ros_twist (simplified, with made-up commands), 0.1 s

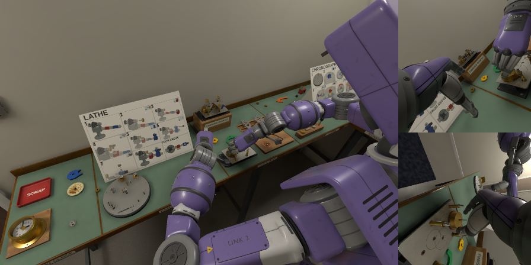R 501 78 63, 58 17 -80, -25 97 2, 25, tips 15 19 125, 15 74 125, 6 43 74, -10 40 66. L 527 205 118, 42 -19 -89, -75 48 -45, 96, tips 15 12 123, 24 -105 124, 6 -106 125, -10 -40 66. Base. Camera 31 498 713, 66 -34 -67, -46 -89 0

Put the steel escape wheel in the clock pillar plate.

right_twist: {linear: {x: 0.029, y: -0.150, z: 0.101}, angular: {x: 0.00, y: -0.02, z: -0.18}}
right_gripper: {position: 0.010}
right_thumb: {thumb_x: -0.006, thumb_y: 0.040, thumb_z: 0.001}
right_index: {index_x: 0.000, index_y: -0.040, index_z: 0.001}
right_middle: {middle_x: 0.000, middle_y: 0.000, middle_z: 0.000}
right_ring: {ring_x: 0.000, ring_y: 0.000, ring_z: 0.000}
left_twist: {linear: {x: 0.000, y: 0.000, z: 0.000}, angular: {x: 0.00, y: 0.00, z: 0.00}}
left_gripper: {position: 0.096}
left_thumb: {thumb_x: 0.000, thumb_y: 0.000, thumb_z: 0.000}
left_index: {index_x: 0.000, index_y: 0.000, index_z: 0.000}
left_middle: {middle_x: 0.000, middle_y: 0.000, middle_z: 0.000}
left_ring: {ring_x: 0.000, ring_y: 0.000, ring_z: 0.000}
cmd_vel: {linear: {x: 0.000, y: 0.000}, angular: {z: 0.00}}
